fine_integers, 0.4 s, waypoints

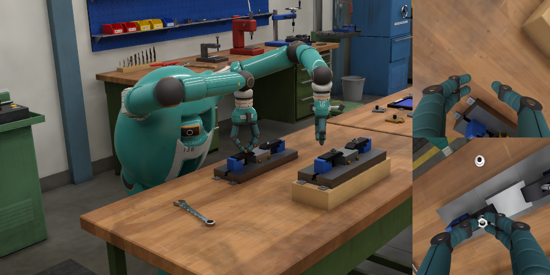R 426 -38 92, 0 -1 -100, 45 90 -1, 9, tips 0 -13 145, 12 13 146, -12 13 146. L 560 234 79, 0 0 -100, 59 -81 0, 36, tips 0 27 146, 12 -26 147, -12 -26 147. Base. Camera 1601 -1388 665, -68 67 -28, 71 70 -5
42586,-3812,9228,7180,30563,-185,863,0,-1290,14509,1152,1251,14616,-1152,1315,14614,56019,23423,7948,-29840,-9779,49,3622,0,2710,14561,1152,-2599,14689,-1151,-2645,14703,0,0,0

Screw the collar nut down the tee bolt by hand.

42526,-3631,9221,19699,24457,-103,0,0,-298,14115,1152,668,14409,-1151,616,14316,55992,23462,7988,-29842,-9783,51,3644,0,2755,14526,1151,-2658,14625,-1152,-2634,14709,1,-3,0
